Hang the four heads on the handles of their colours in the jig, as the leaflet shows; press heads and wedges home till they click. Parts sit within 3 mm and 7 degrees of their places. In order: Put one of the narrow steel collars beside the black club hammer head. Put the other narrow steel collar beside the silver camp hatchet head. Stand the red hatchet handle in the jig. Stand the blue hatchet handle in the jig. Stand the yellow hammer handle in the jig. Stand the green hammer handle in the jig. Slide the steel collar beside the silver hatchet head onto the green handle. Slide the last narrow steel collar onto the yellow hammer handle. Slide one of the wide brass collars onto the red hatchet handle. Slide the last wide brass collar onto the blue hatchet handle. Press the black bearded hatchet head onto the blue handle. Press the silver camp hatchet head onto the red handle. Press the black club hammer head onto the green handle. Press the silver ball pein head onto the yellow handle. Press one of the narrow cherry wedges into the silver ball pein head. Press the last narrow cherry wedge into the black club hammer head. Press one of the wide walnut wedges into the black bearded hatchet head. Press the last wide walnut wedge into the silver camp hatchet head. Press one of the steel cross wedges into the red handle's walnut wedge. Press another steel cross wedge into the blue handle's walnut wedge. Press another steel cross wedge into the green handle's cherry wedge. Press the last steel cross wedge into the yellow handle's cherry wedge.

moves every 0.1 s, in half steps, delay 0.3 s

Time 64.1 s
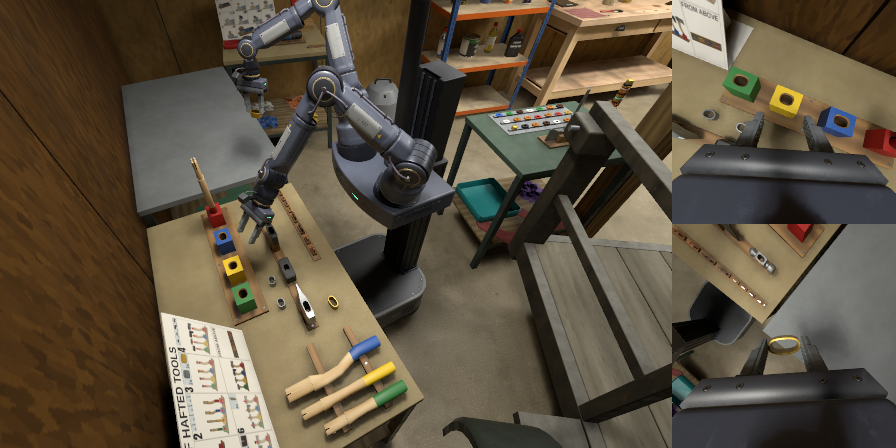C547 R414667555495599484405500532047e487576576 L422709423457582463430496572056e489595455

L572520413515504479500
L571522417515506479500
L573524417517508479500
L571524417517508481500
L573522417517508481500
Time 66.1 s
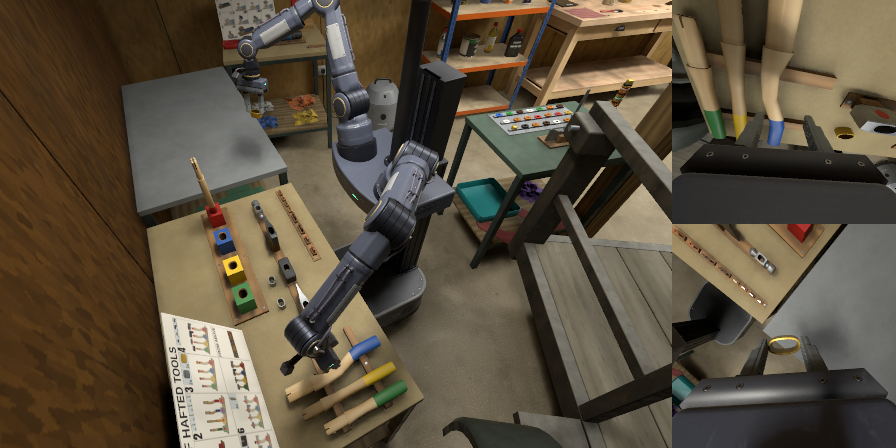C547 R414667555495599484405500532047e487576576 L493732335526595517447499585056e524635372

L500498502500500500500
hold
hold
hold
hold
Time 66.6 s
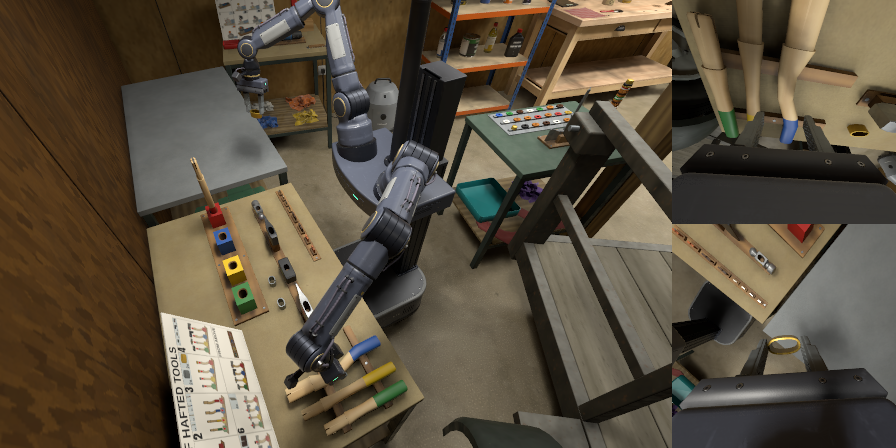C547 R414667555495599484405500532047e487576576 L496732332529594518448500585056e523638372

hold
hold
L500498502
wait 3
L500512502500500500492
L500528502
L500540502498500500500
L500542502
L500540500
L502536500
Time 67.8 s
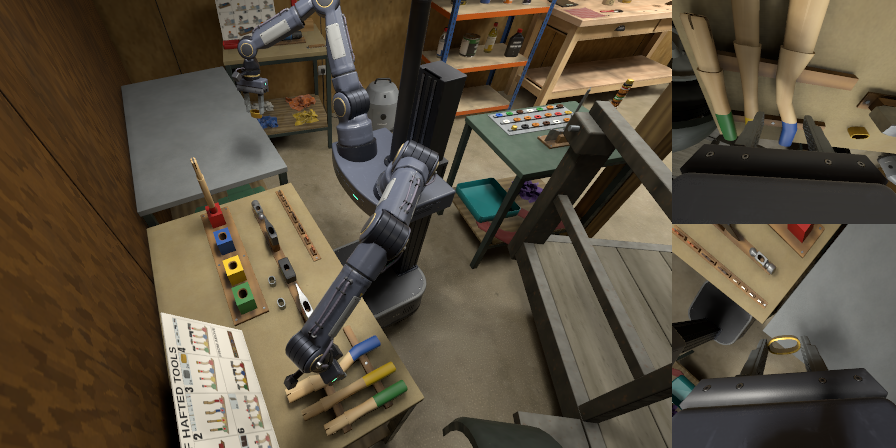C547 R414667555495599484405500532047e487576576 L495736332529594518448500585048e522642372

L502532502
L502532502
L500530502
L500522502
L500512500
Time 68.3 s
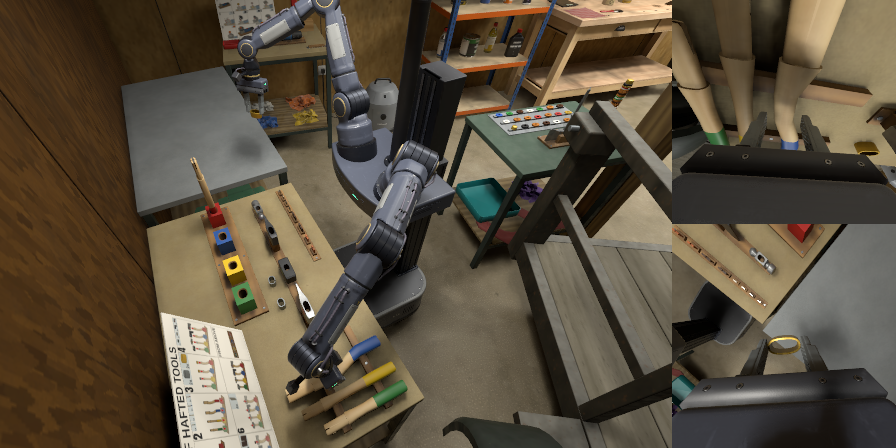C547 R414667555495599484405500532047e487576576 L495747332529594518448500585048e521651373

hold
L502498502
hold
hold
L500498500500500500460
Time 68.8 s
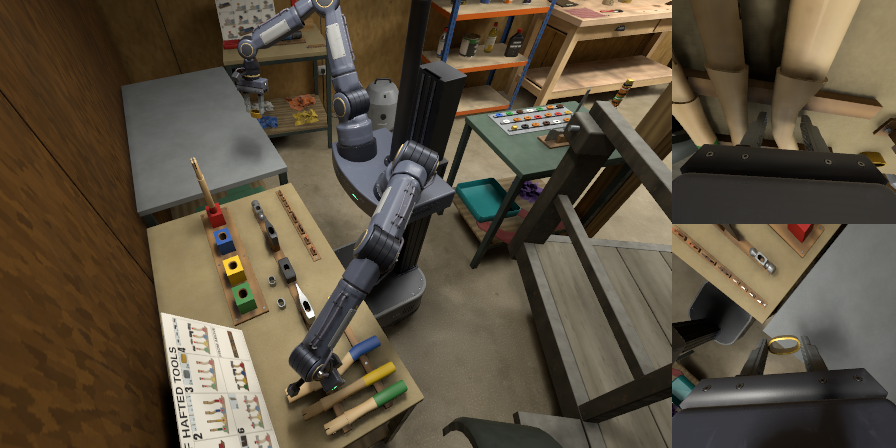C547 R414667555495599484405500532047e487576576 L495751332529594518448500585048e520654373

L500498500500500500460
L500500502500500500460
hold
L502498502
hold
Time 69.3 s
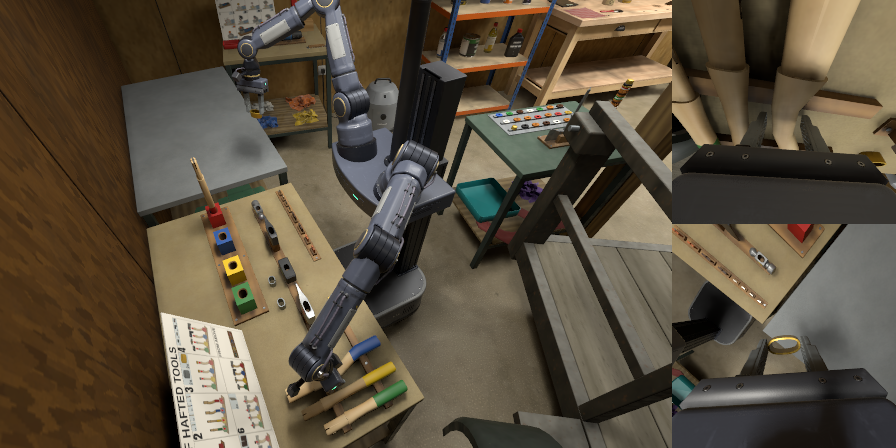C547 R414667555495599484405500532047e487576576 L495751332529594518448500585048e520654373

hold
L502498502500500502466
hold
hold
hold
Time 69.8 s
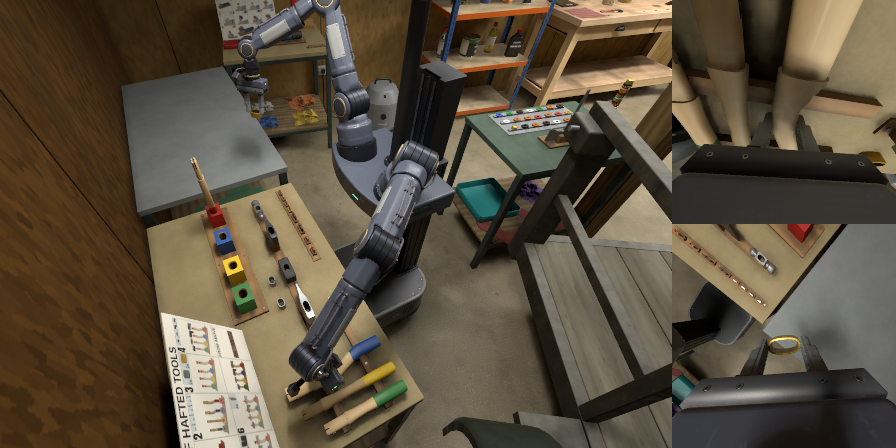C547 R414667555495599484405500532047e487576576 L495751332529594518448500585030e520654373

hold
L500480502
L500460502498500500500
L497434509496496501500
L493416519494494503500e524408498
L486406535487490508500
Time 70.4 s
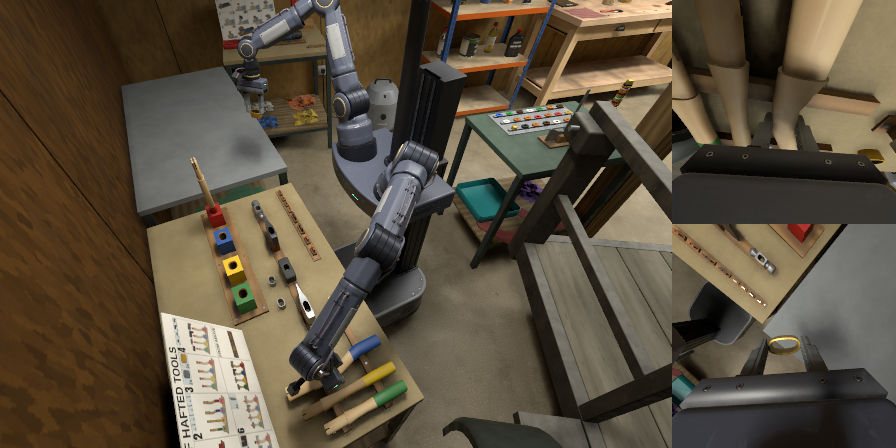C547 R414667555495599484405500532047e487576576 L495747332529594517448500585030e521649372

L482408552481486509500
L479414566478482512500
L476420573476478514500
L476422575474478515500
L476424573474478515500
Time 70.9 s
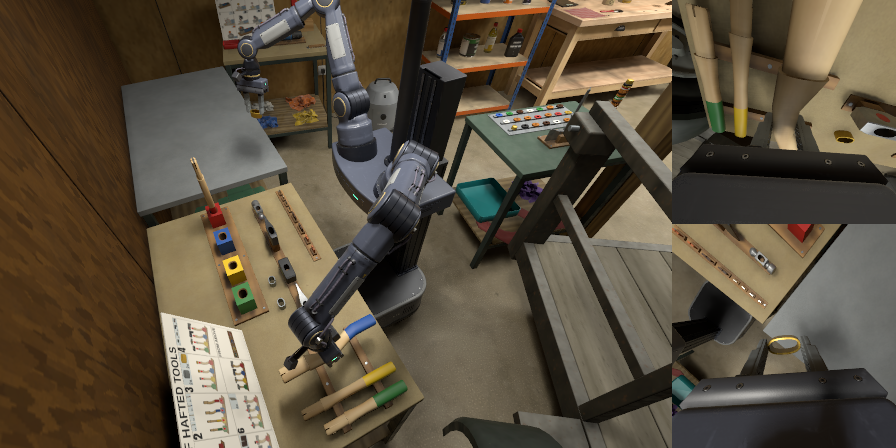C547 R414667555495599484405500532047e487576576 L491725342520598506439508579030e528618376

L474422573474478515500
L474422573474478513500e510420569
L474422573474480515500e510428569
L470424574474480517500e508436572
L464428577474482517500e504446570
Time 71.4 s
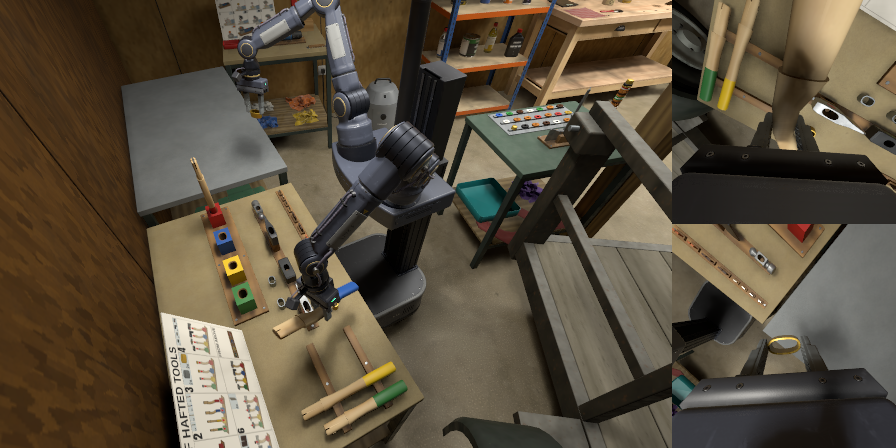C547 R414667555495599484405500532047e487576576 L484705362507598484423516561030e531591393

L458436576474486517500
L448444576475490520500
L438454577475494522500
L428464579478500524500
L422472576480504524500
